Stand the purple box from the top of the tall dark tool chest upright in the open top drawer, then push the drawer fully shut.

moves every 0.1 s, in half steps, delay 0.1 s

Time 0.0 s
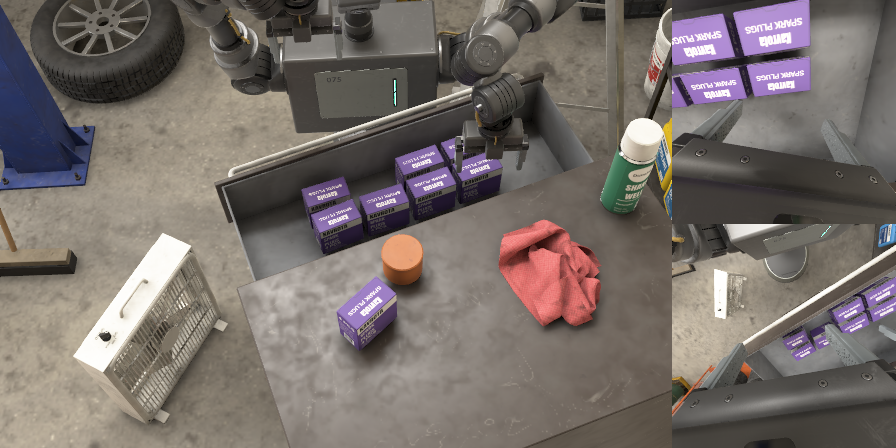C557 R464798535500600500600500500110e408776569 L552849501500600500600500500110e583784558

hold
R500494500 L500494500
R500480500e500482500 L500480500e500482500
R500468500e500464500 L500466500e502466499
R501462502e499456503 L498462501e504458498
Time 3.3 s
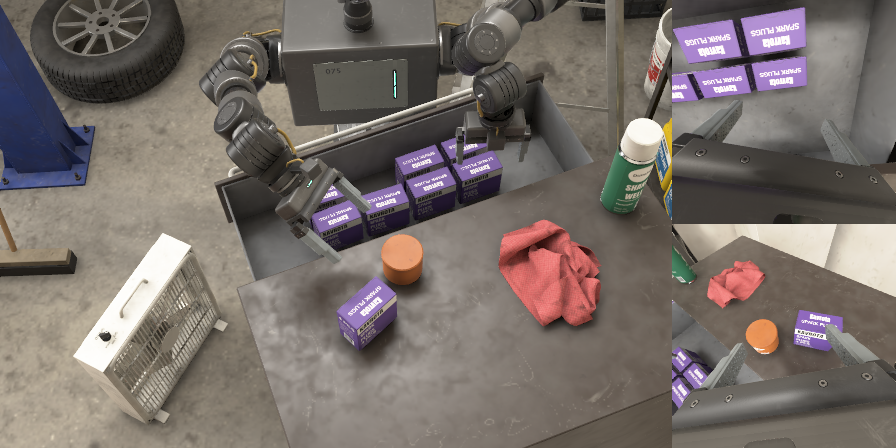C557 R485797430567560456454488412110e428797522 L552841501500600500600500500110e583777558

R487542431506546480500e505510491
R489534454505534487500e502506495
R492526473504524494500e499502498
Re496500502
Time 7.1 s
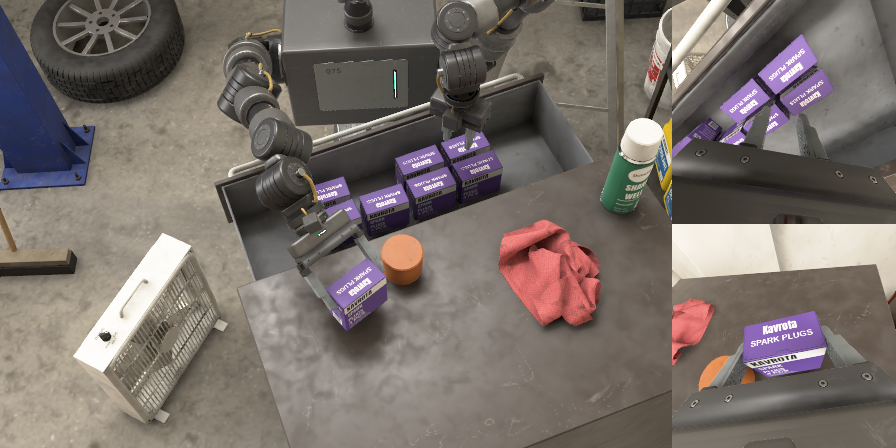C557 R487810413553554435422500437093e435803518 L537842513501600498586499448037e582775563

R452474552500510500500 L427496579502576499500e491498495
R448478554500512500500 L430498580502576499500e487498491
R445484557500512500500 L433502578504578498500e483502479
R443492561500512500500 L436508579505578497500e477504475
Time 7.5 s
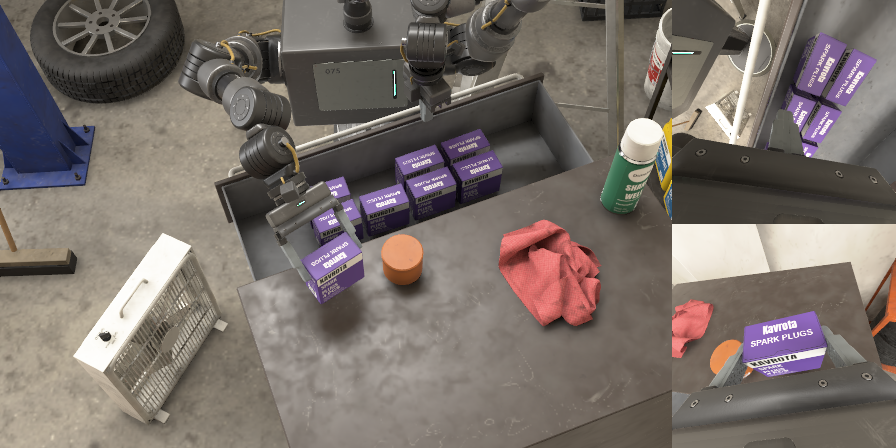C557 R475804425546554429416500445093e417793526 L520841531501600498540498409000e580774563

R442500563500514500500 L441516575505578497500e473508462
R443508563502514499500 L446524568505576497500e470508461
R447520561502514499500 L453534558508576498500e467506463
R452530556501514502500 L459544549510574497500
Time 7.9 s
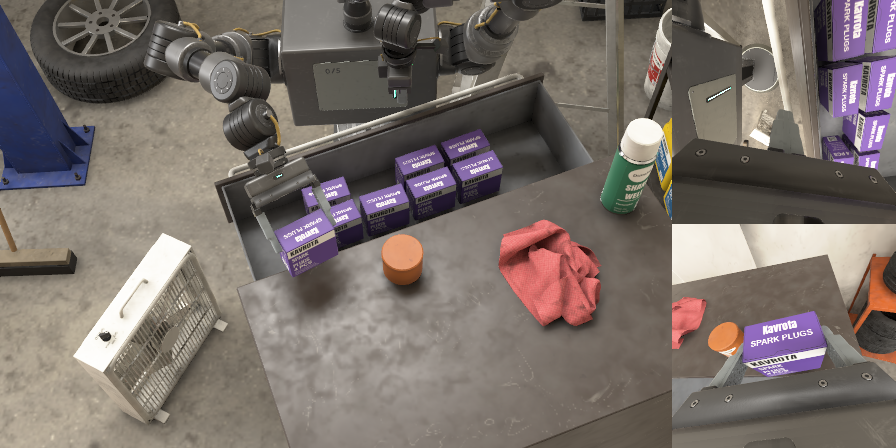C557 R463805438539554425411500454093e400788535 L509845546503600500486500401000e575775557

R462536549501516502500 L470552534509568496500
R472536540500514500500 L480554523507558497500
R484530527500512500500 L488546512506544499500
R490522516500508500500 L495532507504528500500
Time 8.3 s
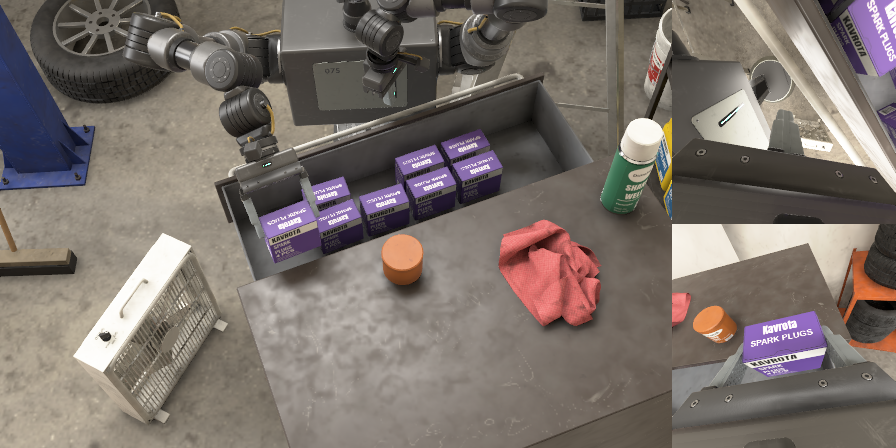C557 R456811447532554422407500462093e389787541 L503854552507600502447506415000e567776550

R499512507 L499516503503514501500
hold
hold
R499498503 L501500502
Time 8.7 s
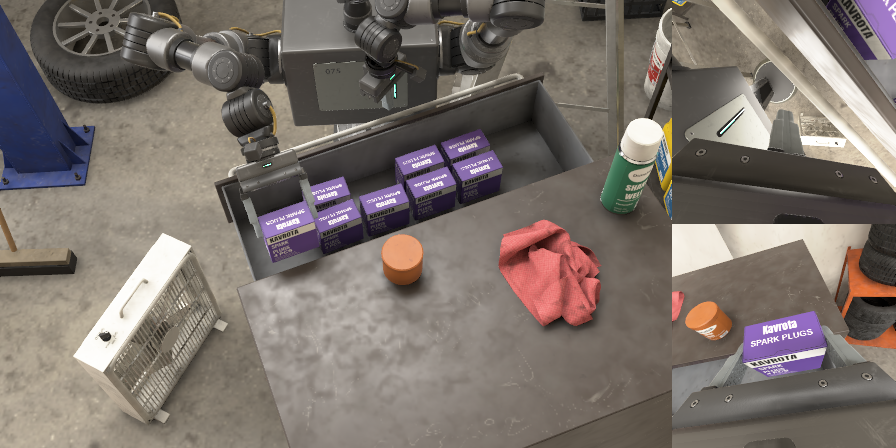C557 R455815448529554421406500466093e387787542 L502858553507600504436507423000e565777547

hold
hold
R500524500
R500550500
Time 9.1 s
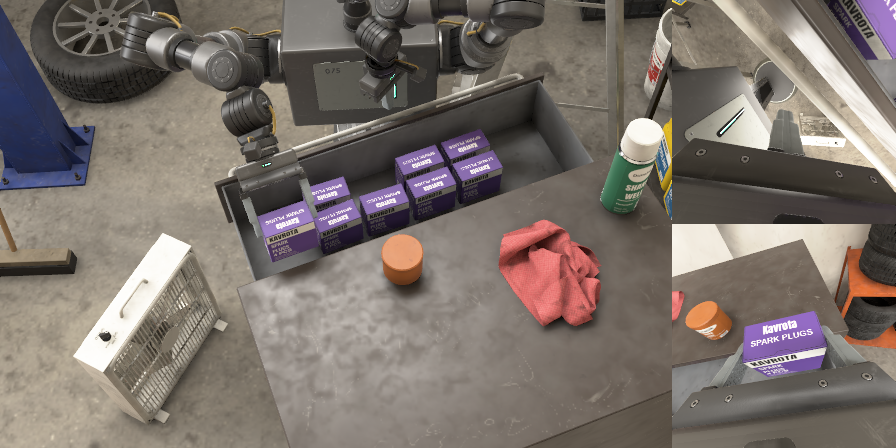C557 R455815449529554421406500466093e387787542 L502858553507600504437507423000e565777546

R500578500 L500500500
R498592501
R498602501502500499500
R499600503e486534471
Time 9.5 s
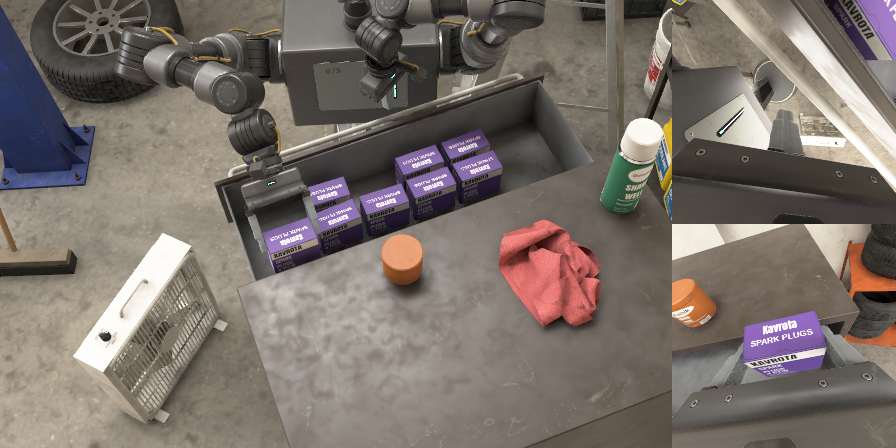C557 R455832449529554421406500466093e383793538 L502858553507600504437507423000e565777546

R501600502e491534471
R504600503e492538469
R501590502e494538469
R501578502
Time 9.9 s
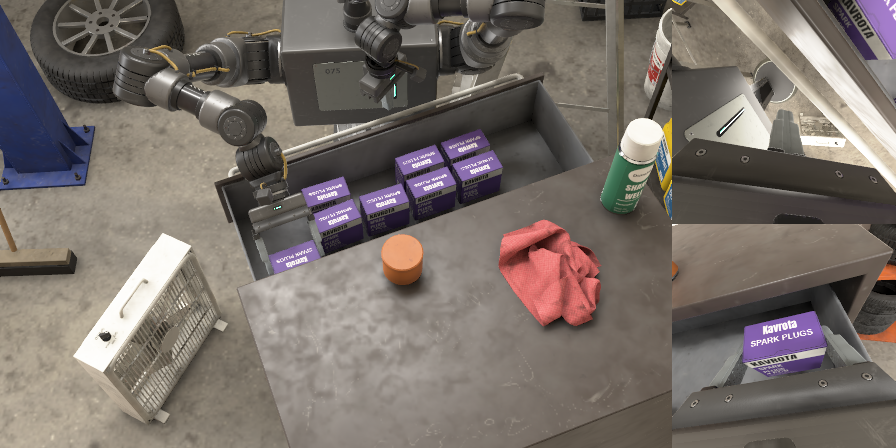C557 R455852449529554421406500466093e381800531 L502858553507600504437507423000e565778546

R499560503
R499546503
R501530502
R501518502
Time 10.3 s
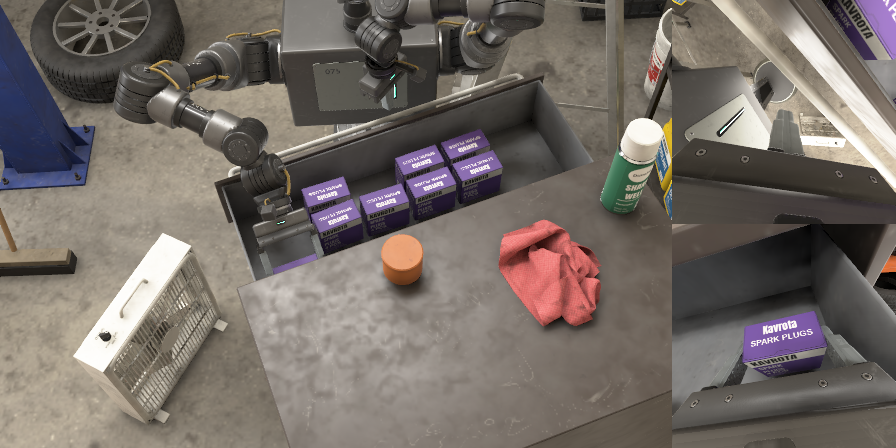C557 R455864449529554421406500466093e380807527 L502858553507600504437507423000e565778547

R501508502
R501502502
hold
hold
R500502500500500500517
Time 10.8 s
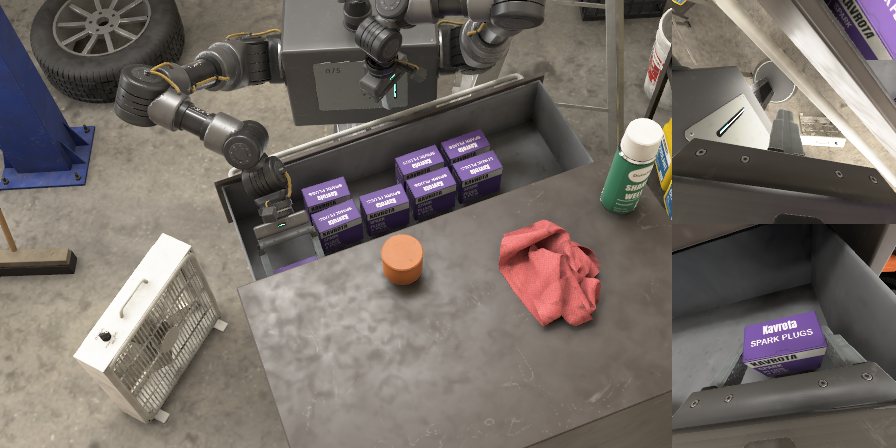C557 R455866449529554421406500466093e380808526 L502858553507600504437507423000e565778547

hold
hold
hold
R501488502
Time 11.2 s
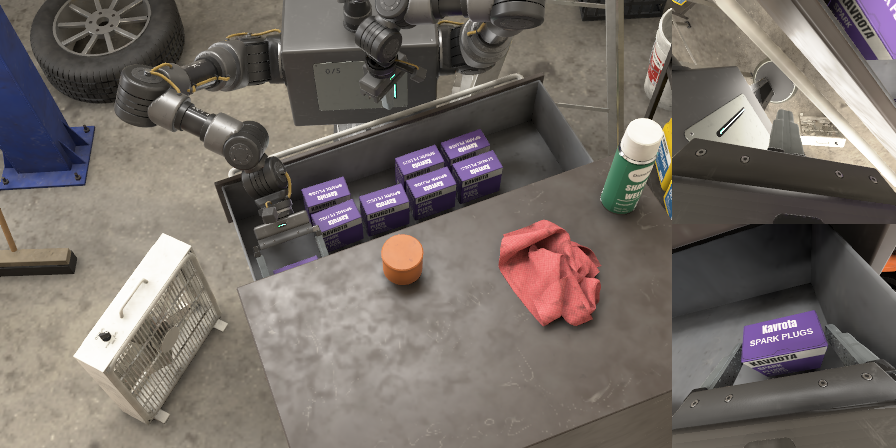C557 R455866449529554421406500466110e380808525 L502858553507600504437507423000e565778547

R501468502
R501440502
R500414500e507456532
R501398502
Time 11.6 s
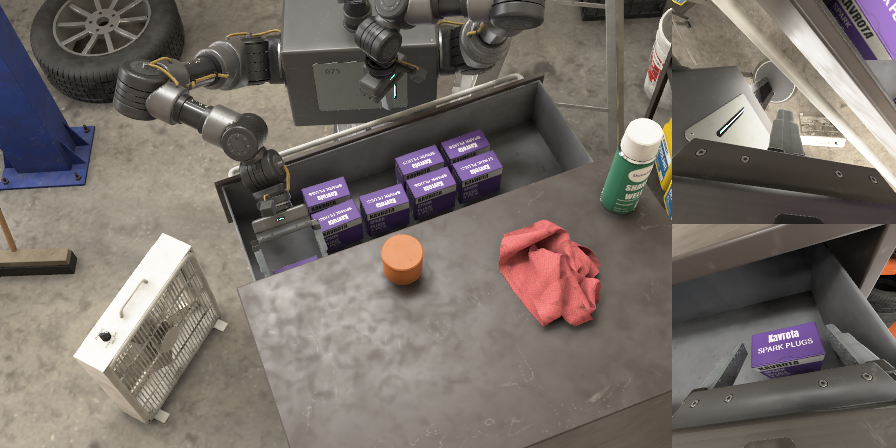C557 R455858449529554421406500466110e380805528 L502858553507600504437507423000e565778547

R503394505
R501406506
R500426504
R501454502
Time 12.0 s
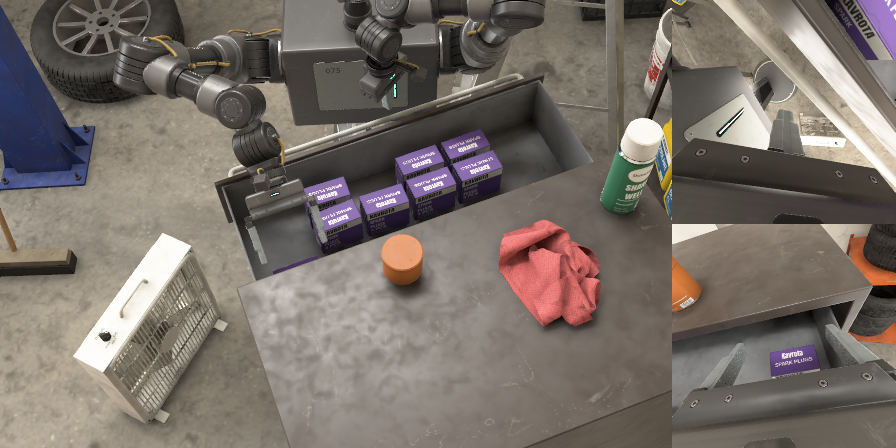C557 R455838450529554421406500466110e381796535 L503858553507600504437507423000e565777546

R500478500
hold
hold
hold
L505500487500502500500
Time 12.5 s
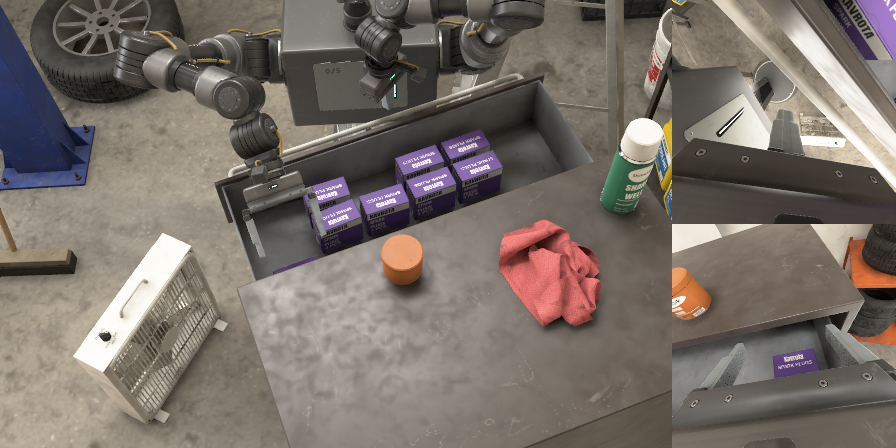C557 R455834450529554421406500466110e382794537 L502858553507600504437507423000e565777546

L510500471500504500500
L515500457500504500500
L517502452e510500502
L521502441499504498500
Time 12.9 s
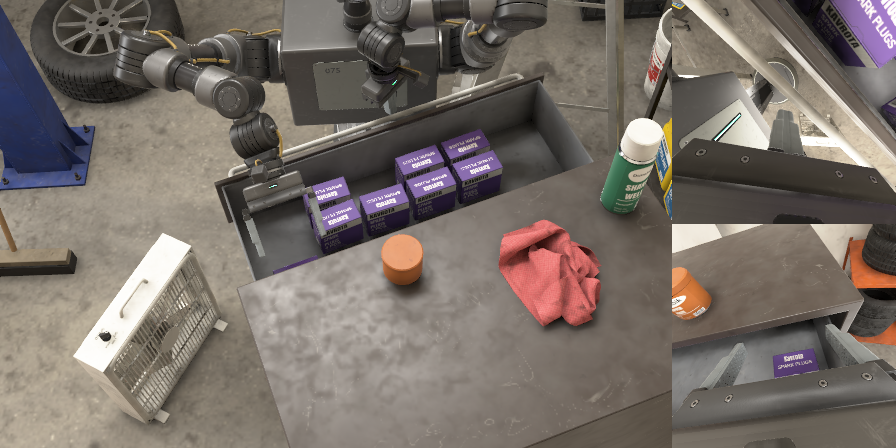C557 R455834450529554421406500466110e382794537 L504858549507600504435507424000e566778546

L526500430497504499500
L530500415500506500500
L534500404500506500500
L536500399500506500500
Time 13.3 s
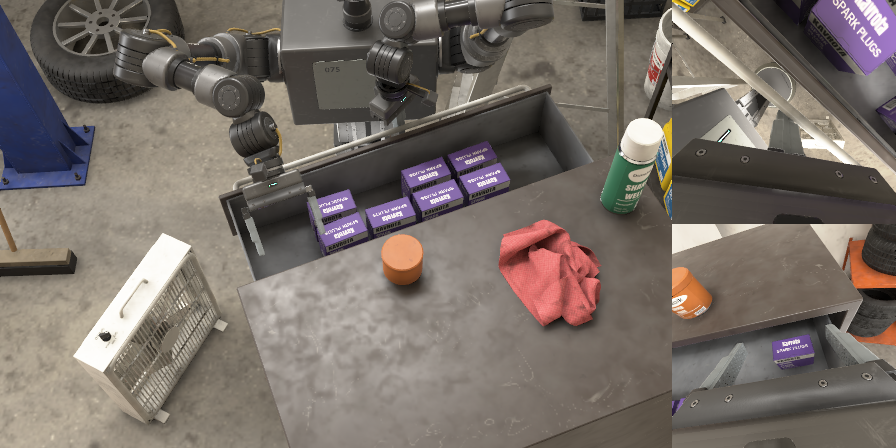C557 R455833451529554421406500466110e382794537 L508858537508600503433508426000e568779545

L535500401498506501500e497504495
L534500404498506501500
L531500407497506499500
L531500407499506498500
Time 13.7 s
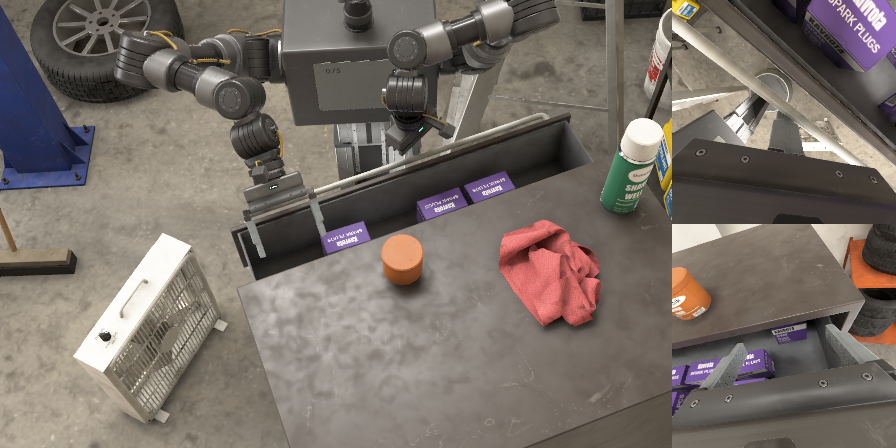C557 R455834450529554421406500466110e382794537 L516858515507600504430508429000e569780543

L532500405500506500500
L530500410498506501500
L526500416498506501500
L523500431e470504488
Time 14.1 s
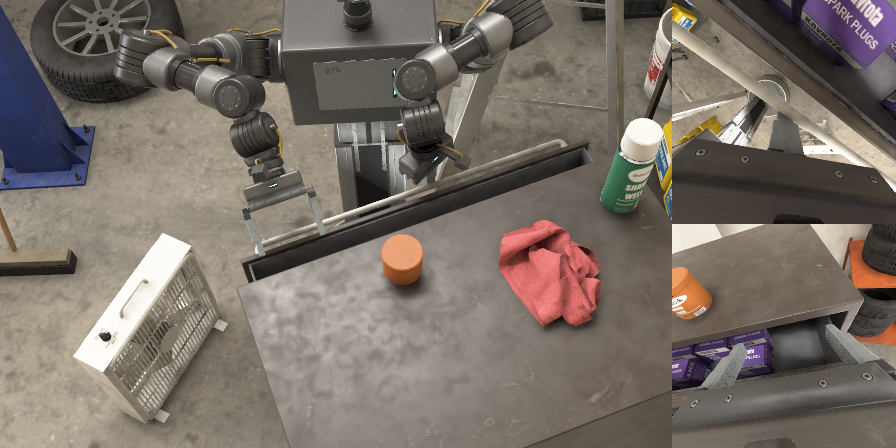C557 R455833450529554421406500466110e382794537 L523858497507600503427508432000e565783538

L518500445499504498500e471504490
L513500458e478506491
L509500469
L507500477498502501500
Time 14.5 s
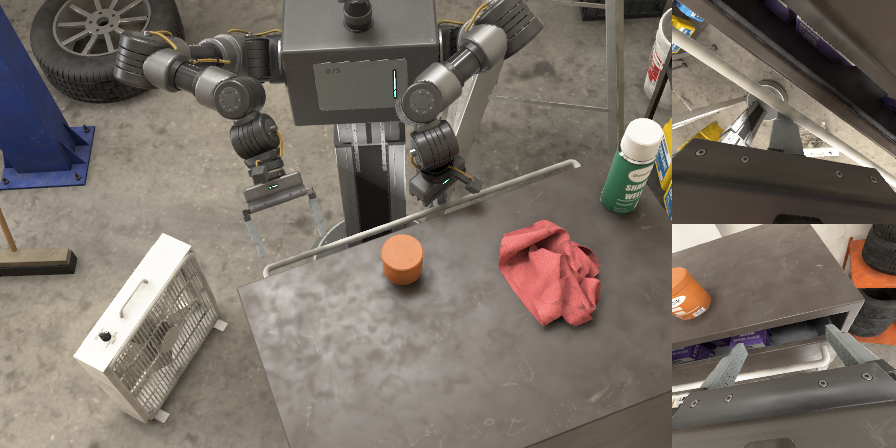C557 R455834450529554421406500466110e382794537 L527858485508600503425508434000e559784536

L506500484
hold
L504502494
hold
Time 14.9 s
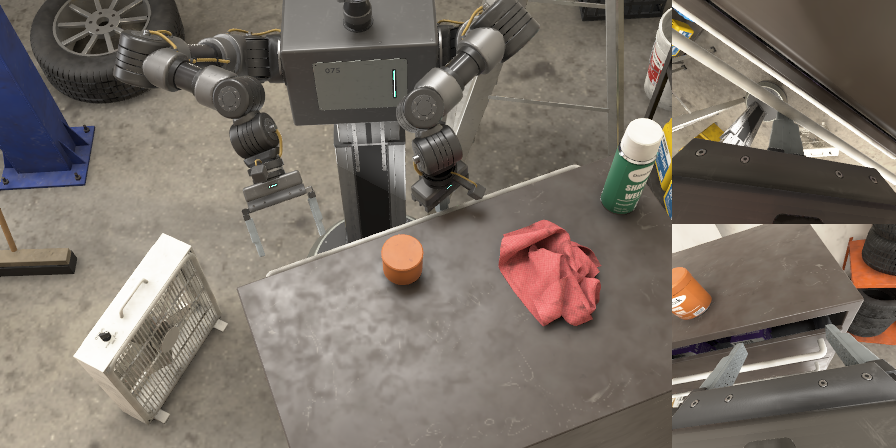C557 R455833450529554421406500466110e382794537 L528858482508600502424507435000e558785535

hold
R500502504 L496498515
R495502513 L488496539500500500540
R492500524e487492519 L477494567500500500540
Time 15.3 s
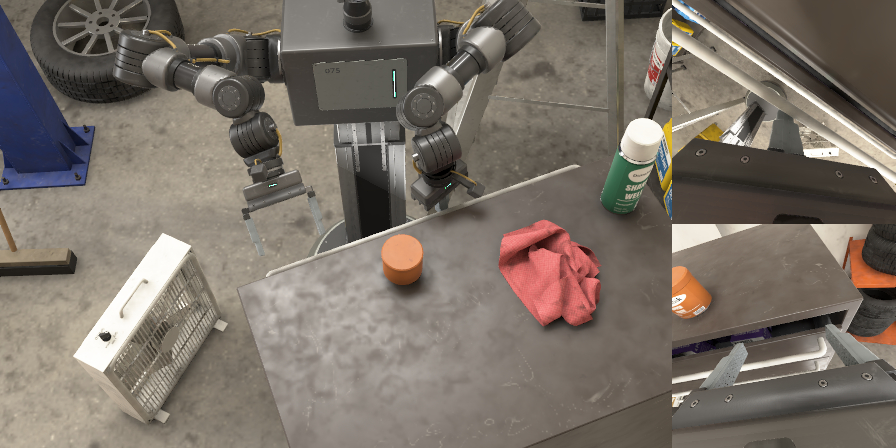C557 R455834451529554421406500466110e382794537 L527858484508600502424507435000e559784535

R488498535 L471490583500500500540
R488496539 L471488583500500500540
R489498532 L476490569500500500539
R493500519 L481496549
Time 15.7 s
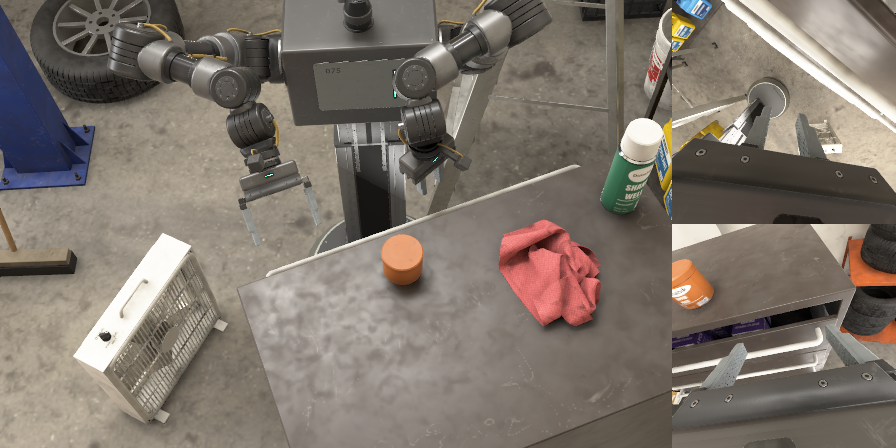C557 R453834456529554421406500466110e379793541 L522857497508600502424507435035e564781540

R496504506 L490498529
R500504500 L497500512
hold
R501498502 L499500503
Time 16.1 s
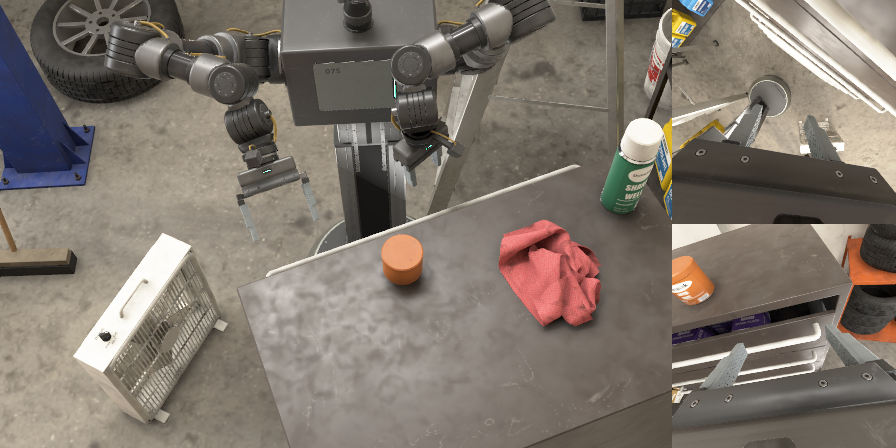C557 R452834459529554421406500466110e377793543 L520856504508600502424507435060e566780542

hold
hold
hold
hold
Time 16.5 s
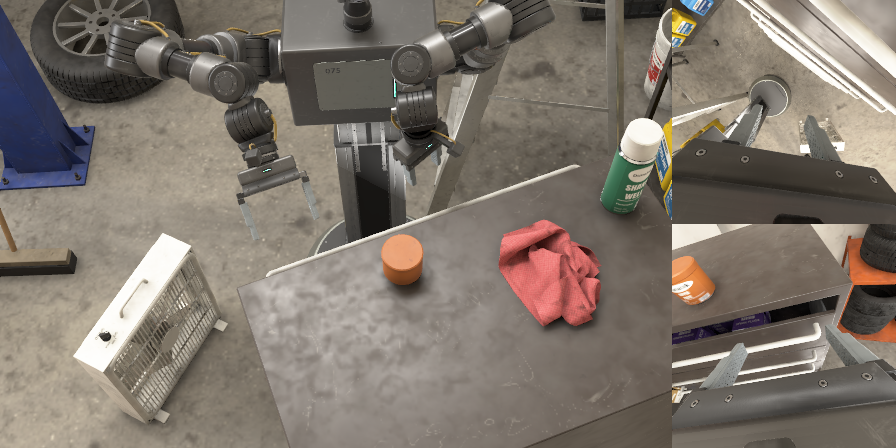C557 R452834459529554421406500466110e377793543 L520856505508600502424507435060e566780542

hold
hold
hold
hold
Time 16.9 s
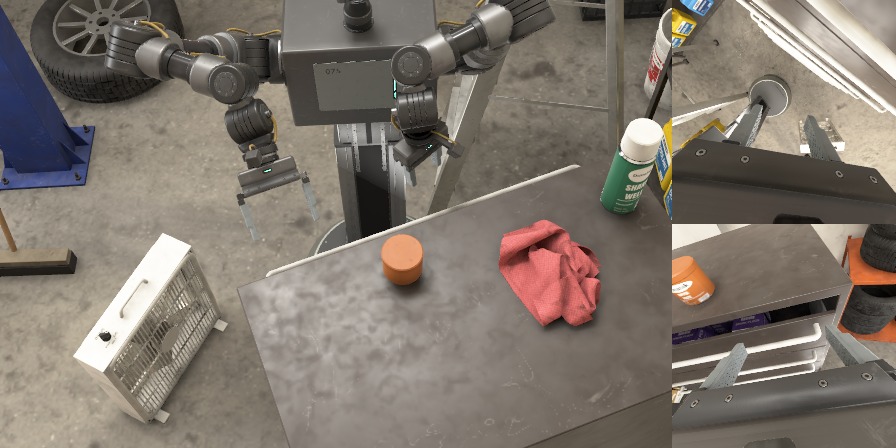C557 R452834459529554421406500466110e377793543 L520856504508600502424507435060e566780542

hold
hold
hold
R500500500
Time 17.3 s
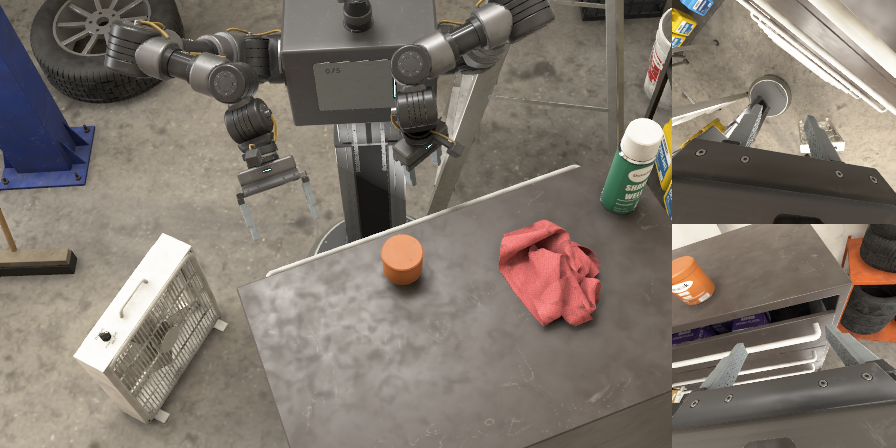C557 R452834459529554421406500466110e377793543 L520856505508600502424507435060e566780542

hold
hold
hold
hold
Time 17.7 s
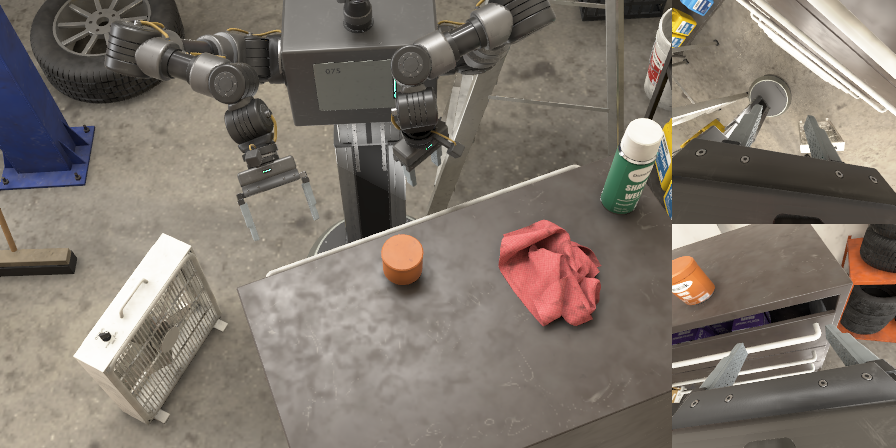C557 R452834459529554421406500466110e377793543 L520856504508600502424507435060e566780542

done
